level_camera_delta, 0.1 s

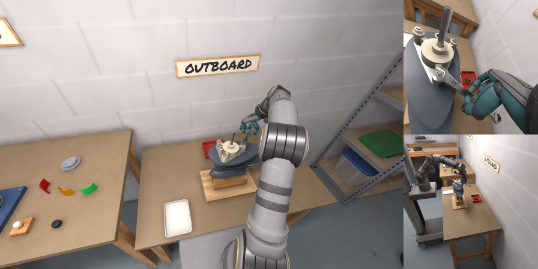R 217 515 534, 15 97 -20, -80 24 55, 3, tips 14 27 91, 16 47 91, 6 38 53. Base. Head -12 44. Camera 818, 0 69 72, 100 0 0

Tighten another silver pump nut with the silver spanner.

R503501499509505506497t503514493i501490494m500499500 B500500500 E500500
